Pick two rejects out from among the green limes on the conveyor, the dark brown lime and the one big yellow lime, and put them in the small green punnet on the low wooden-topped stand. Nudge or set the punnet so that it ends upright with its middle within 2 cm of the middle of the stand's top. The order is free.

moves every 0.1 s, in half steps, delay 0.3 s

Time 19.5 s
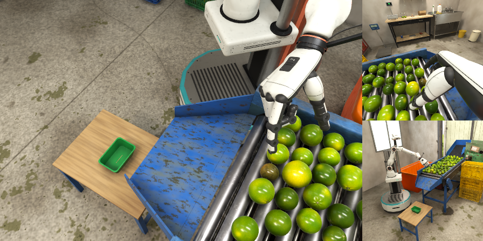C557 R566638330525579444409500459083t521492677i521631678m509562606r486557594l469555585e567554479

R502516490501496496500t500513500i500494500
R500514487t500507500i500498500
R500514487501496498500t500502500i500494500m500500499r500500499l501500499
R502516490501496498500t500501500i500499500m500501500r500501500l501500500
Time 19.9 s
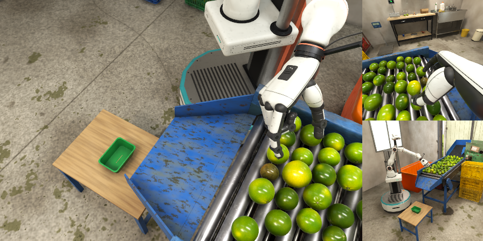C557 R566642327527580446410501457064t521506677i521620678m509562606r486557594l469555585e567555477

R502516490501496498500i500499500m500500501
R502516490501498498500t500506500i500497500m500500499r500500499l500500499
R502516490501498498500t500503500i500501500m500499500r500500501l500501500
R501516492501498498500t500503500l500500501
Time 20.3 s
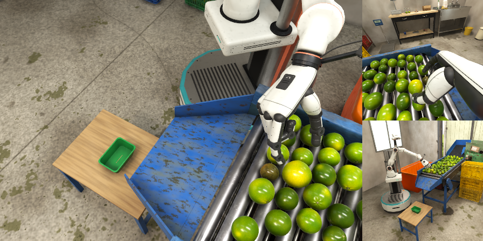C557 R567646324530580448411504454057t521511677i521616678m509562605r486557593l470555585e567557472

R503518493501498498500m500500501r500500501l500500501
R503518493
R505516493
R504516495
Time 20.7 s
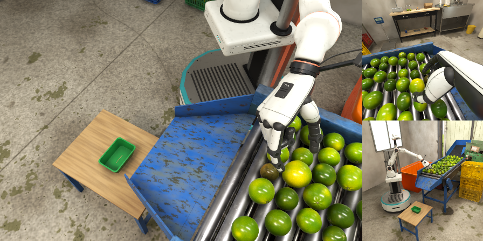C557 R568650322532580449412506453053t521515677i521617678m509561605r486557594l470555585e567559469

R504518495
R502516494
R503516497
R503514499
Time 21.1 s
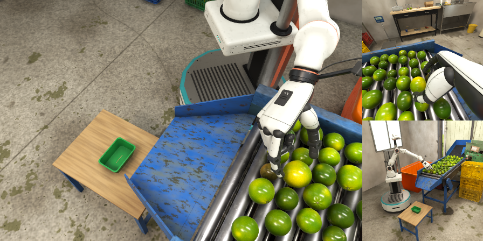C557 R569654320532580449412506453053t521515677i521617678m509562606r486557594l470555585e567560466

R503512499
R501508498
R501504498
R500502500
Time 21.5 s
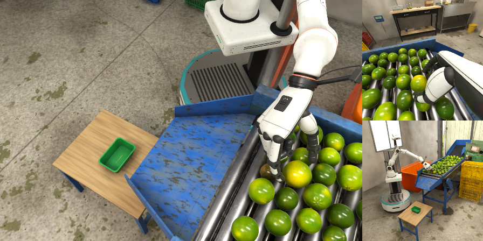C557 R569658319532580449412506453053t521515677i521617678m509562606r486557594l470555585e567562464

hold
hold
hold
Rt500504500i500496500
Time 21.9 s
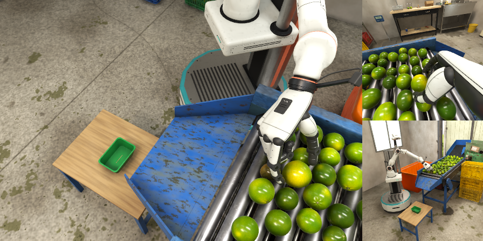C557 R569659319532580449412505453053t521515677i521617678m509562606r486557594l470555585e568562463

R501500503t500505500i500495500
Rt500505500i500495500
R501500503t500505500i500495500
R501500503t500504500i500495500
R501502503t500504500i500495500
R501502503t500504500i500496500
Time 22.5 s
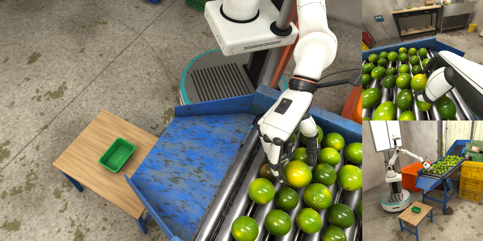C557 R570659319532580449412506453046t522520677i521612678m509562606r486557594l470555585e568562463

R501500503t500504500i500496500
Rt499501500i500499500
Rt500505499i501494499m500500497r500500498l501500498
Rt500509499i501490499m500499495r500500496l501500496
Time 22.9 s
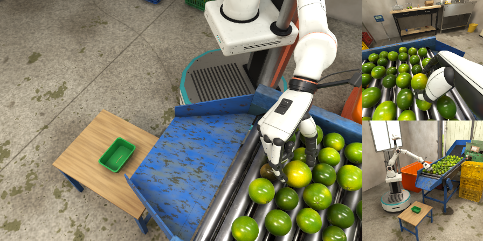C557 R570660319532580449412505453039t522524677i521608678m509562606r486557594l470555585e568562463

Rt500510499i501489499r500500496l501501496
Rt500511499i501488499m500500495r500500496l501501496
Rt500512499m500500495r500500496l501501496
Ri501488498r500500496
Rm500500496r500501496l500501497
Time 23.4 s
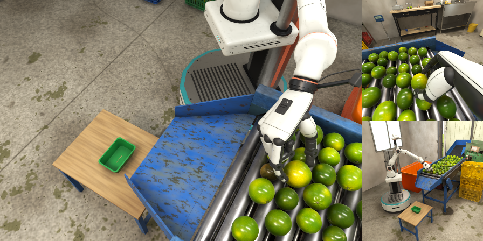C557 R570660319532580449412505453036t522526677i521606678m509561601r486557590l470556581e568562463

Rm501500496r499501496l500501497
R499496502
R499478502m500501496r499501496l500501497
R499456502
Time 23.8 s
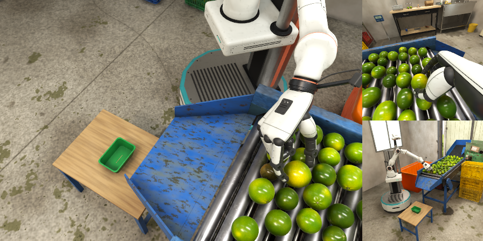C557 R570660319532580449412506453035t521527677i521605678m509561596r486557586l470557577e568562463

R501426503
R498408506499500504500t502512498m500502498r500502498l500501498
R486400514495500507500
R468408529494500511500
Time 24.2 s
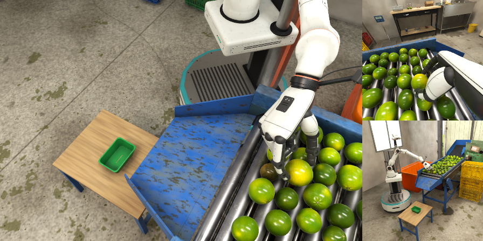C557 R570656319532580449412505453035t521527677i521605678m509562591r486558581l469559574e568561465

R442436547495500513500
R422462560494502515500
R413482566494502517500
R413484566493502519500
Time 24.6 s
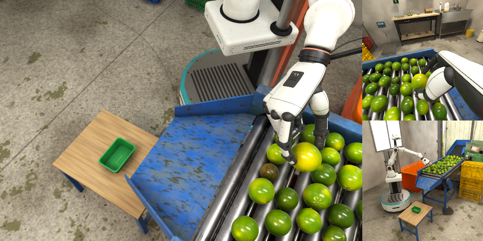C557 R565634323527580446412498453036t522527677i521605678m509564589r486560579l469560572e566554477

R413488568495504519500
R413490568497504520500
R413498566499504521500
R412506565498504523500
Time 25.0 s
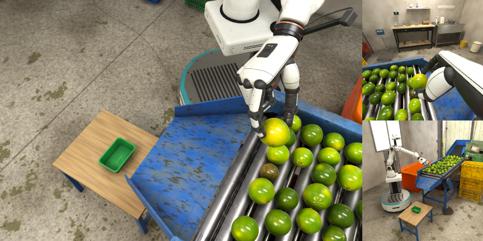C557 R546630336516580442412485455036t522527677i521605678m509564589r486560579l469560572e563550491

R410516563500506523500
R409524560502506524500
R411530556502504522500
R412536553503504520500
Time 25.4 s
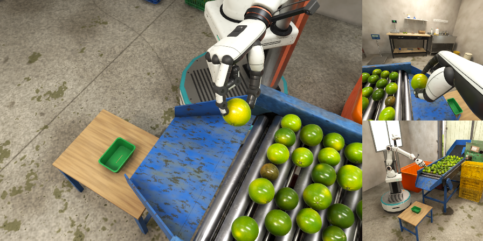C557 R526630350502580440415470457036t522527677i521605678m509564589r486560579l469560572e561548501

R413544551505506521500
R415550549505504521500
R419554546506504519500
R417558544506504517500
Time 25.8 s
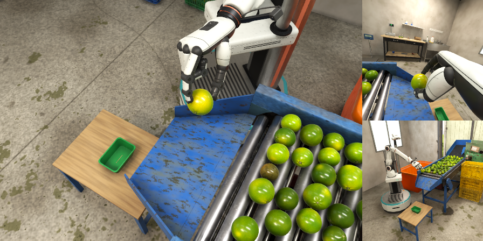C557 R506638362488581442419458458036t522527677i521605678m509564589r486560579l469560572e560548502

R423564540507502515500
R426570538506502513500
R427576535506502513500
R433578530506502513500
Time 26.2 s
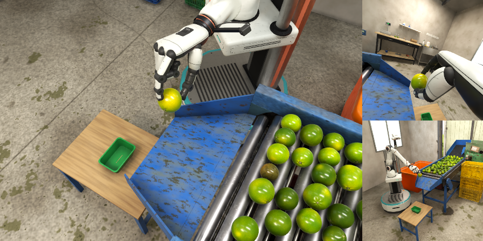C557 R490648370478581445424450458036t522527677i521605678m509564589r486560579l469560572e557549497

R438584530505502510500
R440588529504502508500
R442592525504500508500
R445594522504500508500
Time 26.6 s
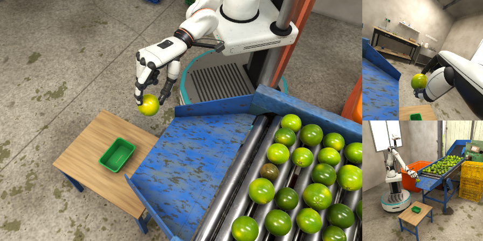C557 R473667378470581450429446455036t522527677i521605678m509564589r486560579l469560572e544554483

R450596520504500506500
R452596519502500505500
R455598517502498505500
R458598516502498505500
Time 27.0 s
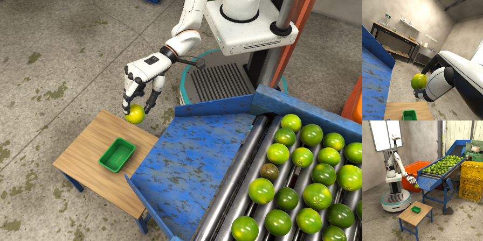C557 R460688383466581452432444453036t522527677i521605678m509564589r486560579l469560572e529565471

R460600515502500505500
R461600513504500506500
R464602510504500506500
R464602510504500508500
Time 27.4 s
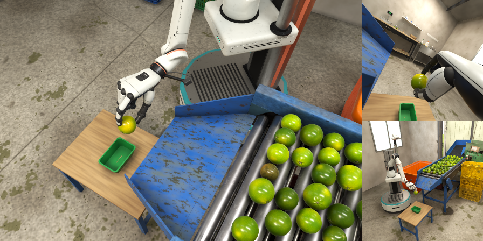C557 R450710387465581453435443451036t522527677i521605678m509564589r486560579l469560572e514582462

R467602509504500508500
R469596508505500508500
R474588507506500507500
R479574505506500507500
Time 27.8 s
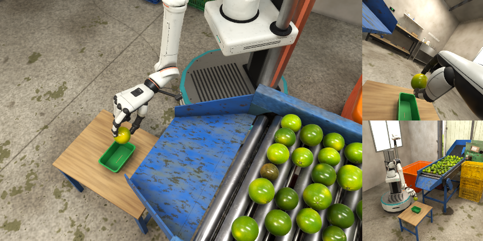C557 R443730388462581455437442448036t522527677i521605678m509564589r486560579l469560572e505598457

R482556504504502506500
R487540501504502506500
R493520502
hold
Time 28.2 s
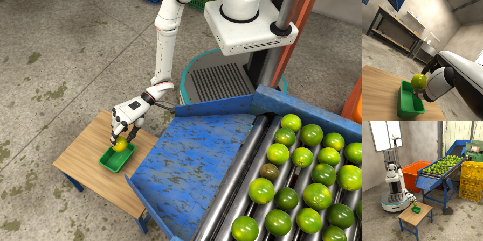C557 R437752390459581458440441445036t522527677i521605678m509564589r486560579l469560572e498620455

hold
hold
hold
hold
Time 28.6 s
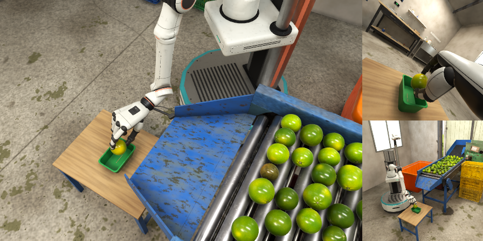C557 R435756390457581460441441445036t522527677i521605678m509564589r486560579l469560572e497623454

hold
R503496499
hold
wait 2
R493512491
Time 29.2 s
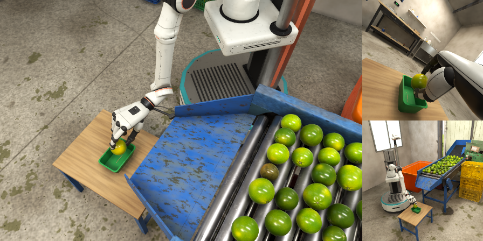C557 R436756390457581460441441445036t522527677i521605678m509564589r486560579l469560572e497623454

R482528478
R478540473500498500500
R478540475
R480538480
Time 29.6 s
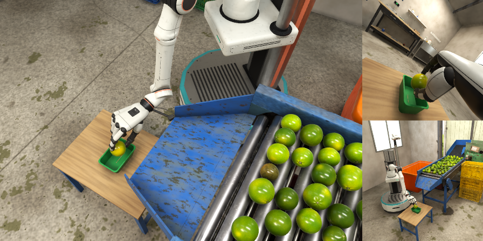C557 R434759387457581460441441445036t522527677i521605678m509564589r486560579l469560572e497627453

R483530483
R488522487
R490516492
R497506497
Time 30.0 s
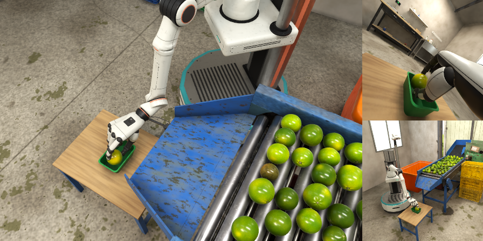C557 R429767383457581460442441444036t522527677i521605678m509564589r486560579l469560572e497635453

R500500500
hold
hold
Rt500506499i501495499r500501500
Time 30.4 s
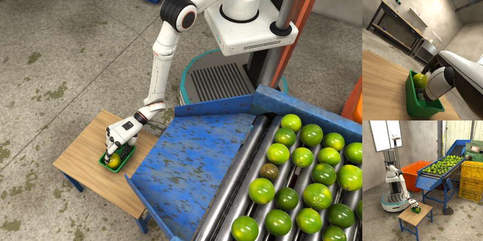C557 R428771381457581460442441444036t522527677i521605678m509564589r486560579l469560572e497641453

Rt500501500i500499500r500500499
Rt500499500i500501500r500499500
Rt500499500i500502500r500499500
Rt500498500i500503500
Ri500502500r500501500
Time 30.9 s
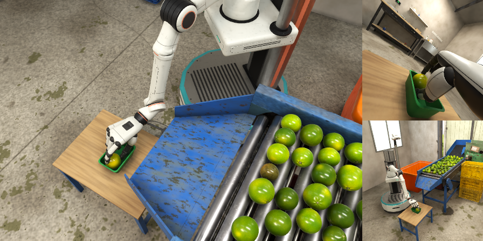C557 R428771381457581460442441444038t522525677i521605678m509564589r486560579l469560572e497641453

R504488506
R514472514
R525450524498502499500m500499505r500499502l501498503
R534434534495502496500m500499508r500498505l500498504
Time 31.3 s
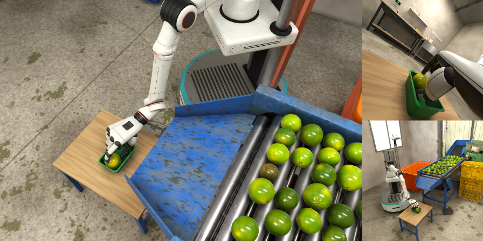C557 R428770381457581460442441444041t522524677i521608678m509564589r486560579l469560572e497640453

R535416539494504493500t499501500m500499508r500498510l501497508
R528402540492506493500m500500509l500499505
R522394538493506491500m500499508r499499506
R516392536493508491500m500499506l500500502
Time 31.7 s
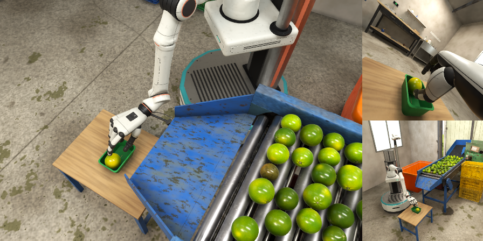C557 R434756388458580458439441447040t522524677i521608678m509563596r486558585l469557577e497624454

R513392535494508493500r500500503l501500502
R513392535494508493500m500500501r500500503l501500502
R513390533494508493500m500500501l501500502
R514390531494508493500l500500502
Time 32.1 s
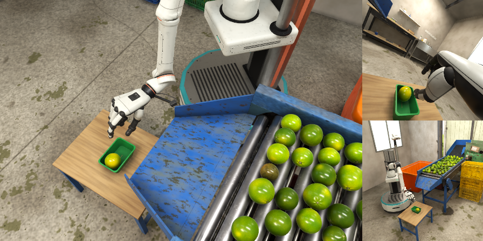C557 R438734395460580456433441454039t521524677i521608678m509562604r486557591l469556581e501602459

R519390524494508493500r500500501l500500502
R524388515494508493500l500499502
R532390506496508494500
R537390497496510494500l501499501
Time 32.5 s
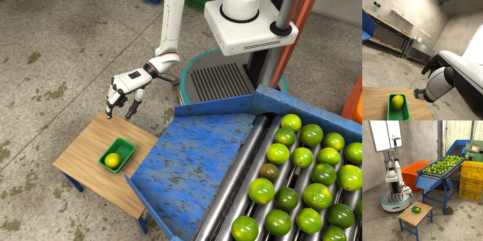C557 R441710402460580454428442462039t521524677i521608678m509562605r486557594l469556583e511580468

R542394486494510493500
R548396473494508493500
R552402464495506492500
R557406457493506491500
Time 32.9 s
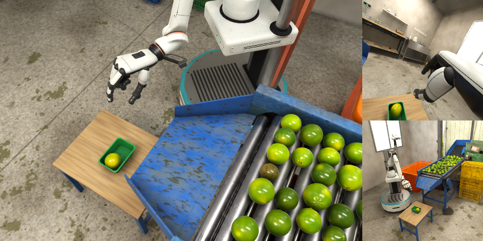C557 R449687401461580454423444469039t521524677i521608678m509562605r486557594l470555585e528563477

R559412451493508491500
R559420445493506491500
R559424439492506488500
R560428437492506488500
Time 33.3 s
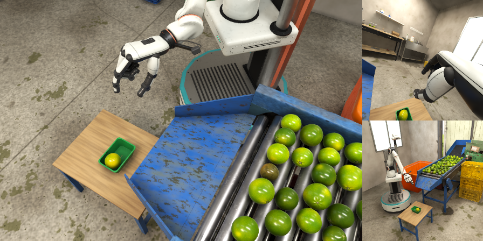C557 R459670393462580452419447476039t521524677i521608678m509562605r486557594l470555585e541555484

R564432437492504488500
R569438436492504486500
R573446437491504484500
R578452440491504484500
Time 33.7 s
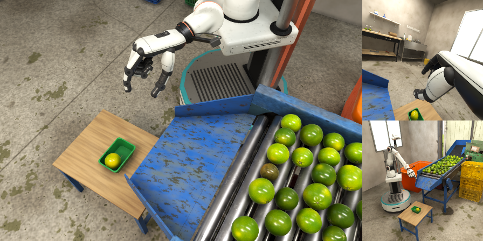C557 R472654380466579450414452483039t521524677i521608678m509562605r486557594l470555585e552551490

R582460441491504484500
R586466440492504482500
R590474442492504480500
R591480446494504481500
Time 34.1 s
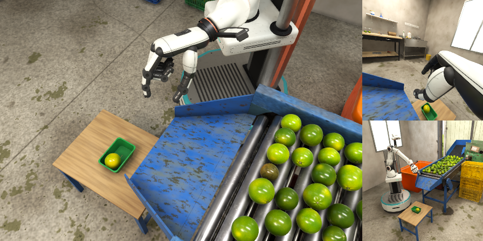C557 R491642364473579446408463491039t521524677i521608678m509562605r486557594l470555585e558550491

R594486448494502481500
R595494452494502481500
R598500455494504481500
R600504456496504482500
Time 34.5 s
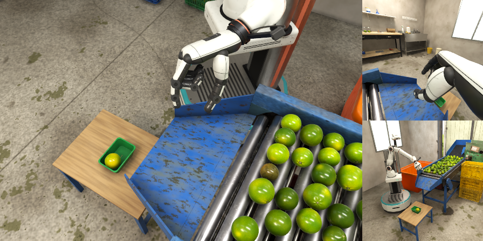C557 R509638353481580443404474495039t521524677i521608678m509562605r486557594l470555585e560550488

R602510457496504482500
R598514462498504482500
R592516466499502485500
R581516471499502487500
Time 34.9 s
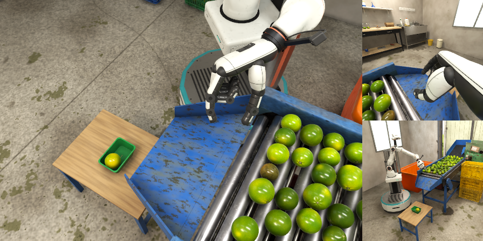C557 R533639342490580441401488500039t521524677i521608678m509562605r486557594l470555585e565554479

R563514479498502489500
R548510486499502491500
R531506490
hold
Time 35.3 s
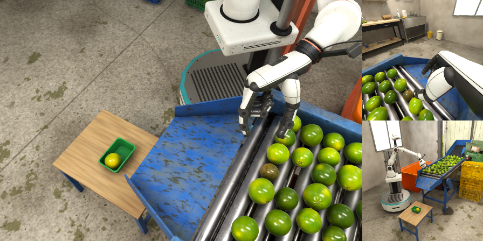C557 R550642336496580440400497503039t521524677i521608678m509562605r486557594l470555585e569556473

hold
hold
hold
hold
